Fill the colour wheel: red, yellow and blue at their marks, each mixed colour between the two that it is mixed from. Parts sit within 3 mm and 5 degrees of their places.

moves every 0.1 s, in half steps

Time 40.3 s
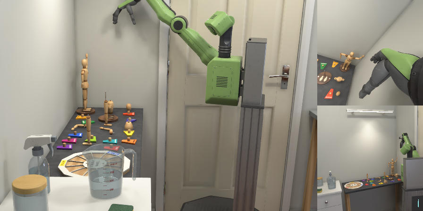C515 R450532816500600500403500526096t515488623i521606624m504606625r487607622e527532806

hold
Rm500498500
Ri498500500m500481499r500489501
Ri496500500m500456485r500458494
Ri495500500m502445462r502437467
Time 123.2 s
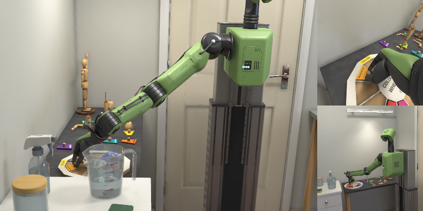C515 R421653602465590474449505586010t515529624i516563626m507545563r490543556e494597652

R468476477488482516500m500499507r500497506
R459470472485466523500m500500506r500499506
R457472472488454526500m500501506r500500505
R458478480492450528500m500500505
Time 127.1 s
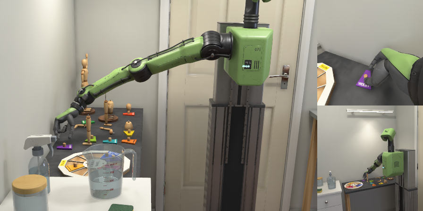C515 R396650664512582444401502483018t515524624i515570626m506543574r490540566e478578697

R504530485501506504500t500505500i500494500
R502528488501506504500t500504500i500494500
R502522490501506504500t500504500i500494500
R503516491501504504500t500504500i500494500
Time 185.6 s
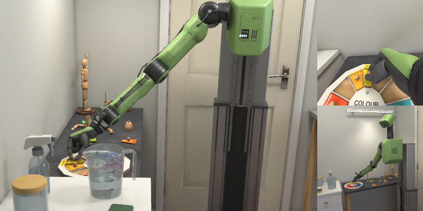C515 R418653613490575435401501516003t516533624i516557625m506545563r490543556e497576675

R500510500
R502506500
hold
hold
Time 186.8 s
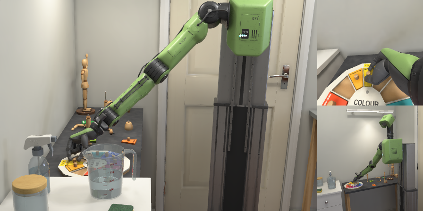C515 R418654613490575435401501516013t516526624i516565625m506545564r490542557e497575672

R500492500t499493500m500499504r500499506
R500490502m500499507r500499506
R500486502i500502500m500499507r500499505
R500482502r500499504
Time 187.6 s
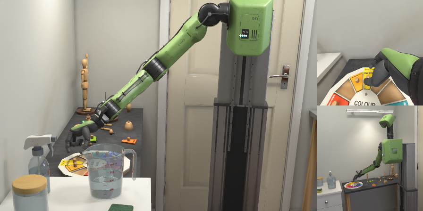C515 R419645616490575434401498512022t515521624i515572625m506543574r490540566e495576687

R512474526499486504500
R517478532499482504500
R519480533498480502500
R522482535500478502500
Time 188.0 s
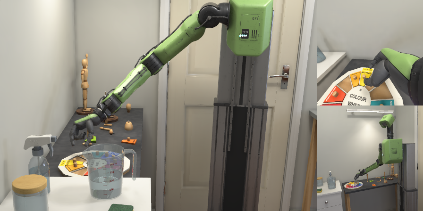C515 R422640622497574433400496499022t515521624i515572625m506543574r490540566e491571701

R524484537500474502500
R528486540500470500500
R531486542502468498500
R535486541499464496500
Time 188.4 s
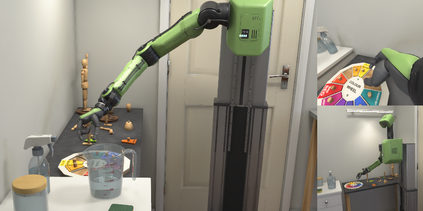C515 R429637631513575435403496476022t515521624i515572625m506543574r490540566e487563712

R539488543497460494500
R539492543495460493500
R543494542493460493500
R552494549493460493500
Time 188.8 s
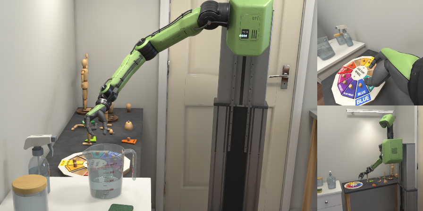C515 R439636641536571439414499448022t515521624i515572625m506543574r490540566e485557717

R563492555493458491500
R570492558496462486500
R567492556502468486500
R553494542504478487500
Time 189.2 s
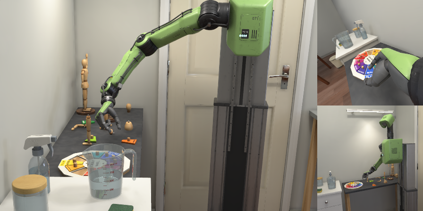C515 R454634653556566450431505428022t515521624i515572625m506543574r490540566e484552723

R537496527503486491500
R520498513501492496500
hold
hold
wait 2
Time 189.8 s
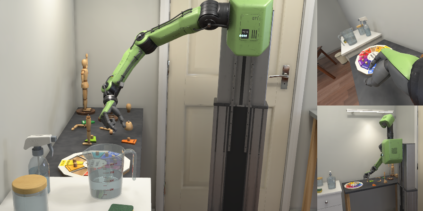C515 R458634656561565454435508425022t515521624i515572625m506543574r490540566e484550724

hold
hold
R500498498
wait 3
R502504500
R502518500e500518500
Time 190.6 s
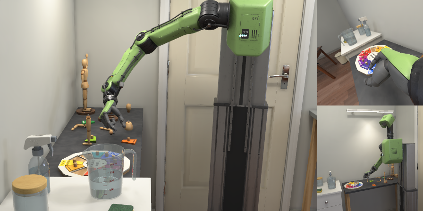C515 R458634656560565454434508425022t515521624i515572625m506543574r490540566e484550724

R500536500e500534500
R498548500e500546500
R498552498e502548502
R500548498e502546500
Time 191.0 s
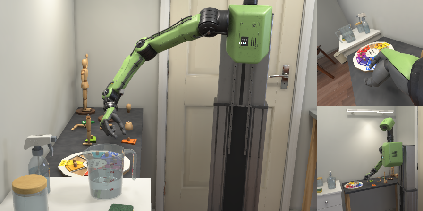C515 R458644656560565454434507425022t515521624i515572625m506543574r490540566e484559724

R500536500e498538498
R500520500e498522498
hold
hold
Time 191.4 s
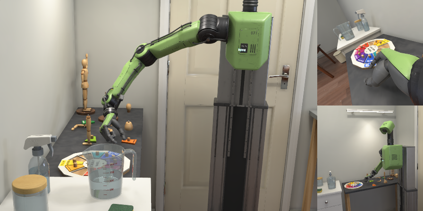C515 R457649656561565454435508425022t515521624i515572625m506543574r490540566e484564724

hold
hold
R501500504
R501498520500492502500
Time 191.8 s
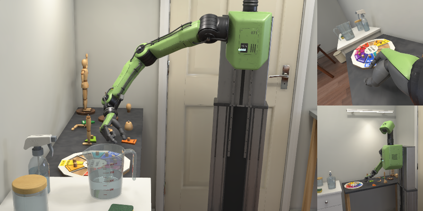C515 R458649656561565454435508425022t515521624i515572625m506543574r490540566e484564724

R504494542499484504500
R507492570497476507500
R510490592497472509500
R511490595496472511500
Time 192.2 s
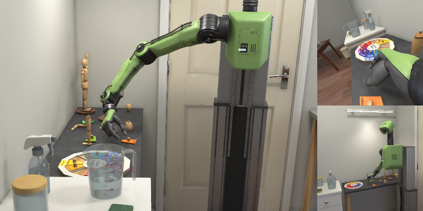C515 R459647671564567463447504415022t515521624i515572625m506543574r490540566e484562726

R511494585494476511500
R512504561498486510500
R508514537499494508500
R504510516
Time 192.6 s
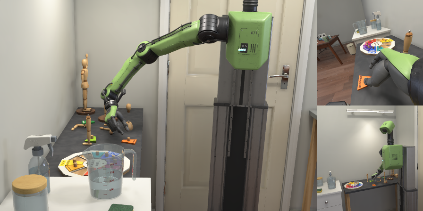C515 R461648685562572469457497410022t515521624i515572625m506543574r490540566e486563729

R501504504500500502500
hold
hold
R507508495502504502500t500504500i500496500
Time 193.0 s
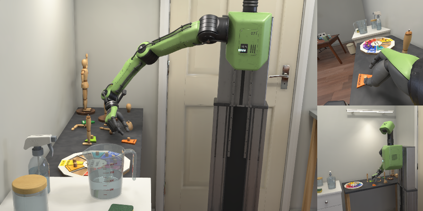C515 R461649685562572469457497410022t515521624i515572625m506543574r490540566e486563730

R513518492502506502500t500505500i500495500
R517524491502506502500i500495500
R517526491502506502500t500504500i500495500
R513522494502504502500t500504500i500495500
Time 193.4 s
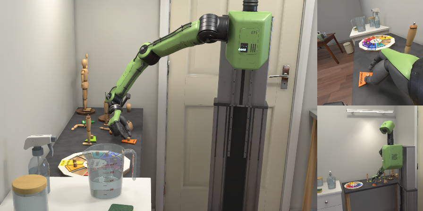C515 R464654683559574467453498412013t515527624i515566626m507543574r490540566e488564731

R509514495500502502500t500504500i500495500
R504508497t500504500i500494500
Rt500504500i500494500
Rt500504500i501494500
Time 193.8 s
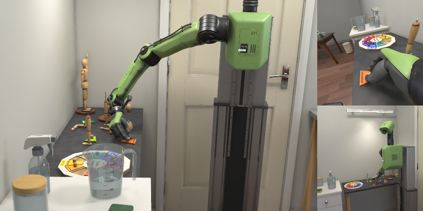C515 R465656683558574467453498412005t515531624i516559626m507543574r490540566e488566732

Rt500504500i501494500
Rt500501499i501497499
Rt500506498i501493497m500500499r500500499
R500496500t501512496i502489495m500500497r500500497
